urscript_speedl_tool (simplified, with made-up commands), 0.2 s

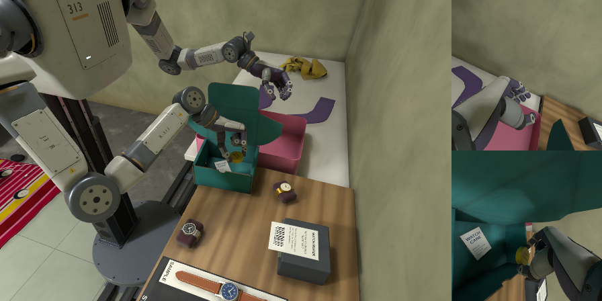R 38 528 575, 26 87 -42, 85 0 53, 23, tips 15 21 124, 16 71 125, 6 45 63, -10 43 56, -22 42 51. L 183 420 750, 24 58 -78, -96 0 -29, 34, tips 15 -22 124, 21 -71 126, 4 -71 125, -12 -72 122, -27 -73 109. Base. Camera 1443, 0 66 75, 100 -1 0

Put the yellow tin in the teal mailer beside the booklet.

right: speedl(in_tool([0.049, -0.001, 0.082, 0.00, 0.00, 0.00]), a=5)
right: rq_move(236)
right: set_thumb([0.000, 0.000, 0.000])
right: set_index([0.000, 0.000, 0.000])
right: set_middle([0.000, 0.000, 0.000])
right: set_ring([0.000, 0.000, 0.000])
right: set_little([0.000, 0.000, 0.000])
left: speedl(in_tool([0.000, 0.000, 0.000, 0.00, 0.00, 0.00]), a=5)
left: rq_move(165)
left: set_thumb([0.000, 0.000, 0.000])
left: set_index([0.000, 0.000, 0.000])
left: set_middle([0.000, 0.000, 0.000])
left: set_ring([0.000, 0.000, 0.000])
left: set_little([0.000, 0.000, 0.000])
set_base([0.000, 0.000, 0.00])
